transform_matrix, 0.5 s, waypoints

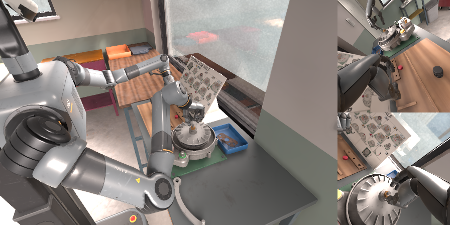R 560 24 175, 0 -3 -100, 96 29 -1, 27, tips 16 25 124, 25 68 125, 6 69 125, -13 41 66. L 578 377 105, 0 0 -100, -14 99 0, 17, tips 17 -23 107, 26 -70 109, 6 -44 75, -13 -41 67. Base. Camera 262 -575 702, 24 78 -58, 93 -35 -8
right matrix: -0.285 0.958 -0.004 0.560 0.958 0.285 -0.028 0.024 -0.025 -0.012 -1.000 0.175; gripper: 0.027; thumb: 0.016 0.025 0.124; index: 0.025 0.068 0.125; middle: 0.006 0.069 0.125; ring: -0.013 0.041 0.066
left matrix: -0.990 -0.138 -0.004 0.578 -0.138 0.990 -0.002 0.377 0.004 -0.002 -1.000 0.105; gripper: 0.017; thumb: 0.017 -0.023 0.107; index: 0.026 -0.070 0.109; middle: 0.006 -0.044 0.075; ring: -0.013 -0.041 0.067
base: 0.000 0.000 0.000

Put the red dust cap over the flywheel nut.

right matrix: -0.136 0.991 -0.010 0.506 0.990 0.136 -0.028 -0.105 -0.026 -0.014 -1.000 0.153; gripper: 0.039; thumb: 0.016 0.019 0.124; index: 0.026 0.074 0.125; middle: 0.006 0.075 0.125
left matrix: -0.990 -0.137 -0.010 0.582 -0.137 0.990 0.016 0.296 0.007 0.017 -1.000 0.038; thumb: 0.017 -0.023 0.108; ring: -0.013 -0.040 0.067
